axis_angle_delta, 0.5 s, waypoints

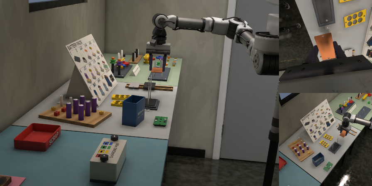R 662 -319 151, 1 0 -100, 99 -11 1, 50. Base. Camera 729 1499 548, 1 -96 -28, -100 -2 4

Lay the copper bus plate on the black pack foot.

position: 3.2 11.0 2.4; rotation: 0.87 0.01 -0.50 0.5; gripper: 4.1
